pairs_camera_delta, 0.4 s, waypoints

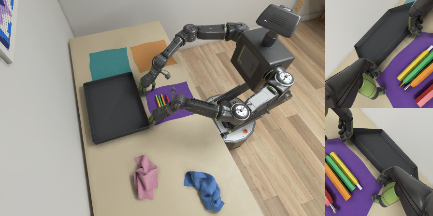R -86 -111 1279, 1 52 85, -83 48 -29, 34, tips 15 22 124, 21 70 125, 4 72 125, -12 73 121, -27 75 109. L -20 64 1166, -1 51 86, 100 -6 5, 36, tips 15 -21 124, 21 -72 125, 4 -73 125, -12 -73 122, -28 -75 109. Base. Camera 1835, 0 -52 -85

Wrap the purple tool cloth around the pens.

R: position x=+0 y=+0 z=+0 rotation rx=-0.1 ry=+0.2 rz=+0.4 grip=+2 thumb thumb_x=+0 thumb_y=-1 thumb_z=+0 index index_x=+0 index_y=+1 index_z=+0 middle middle_x=+0 middle_y=+1 middle_z=+0 ring ring_x=+0 ring_y=+0 ring_z=+0 little little_x=+0 little_y=+0 little_z=+0 | L: position x=+0 y=+0 z=+0 rotation rx=+0.0 ry=-0.1 rz=+0.0 grip=-1 thumb thumb_x=+0 thumb_y=-1 thumb_z=+0 index index_x=+0 index_y=-1 index_z=+0 middle middle_x=+0 middle_y=+1 middle_z=+0 ring ring_x=+0 ring_y=+0 ring_z=+0 little little_x=+0 little_y=+0 little_z=+0 | base forward=+0 left=+0 turn_left=+0.0
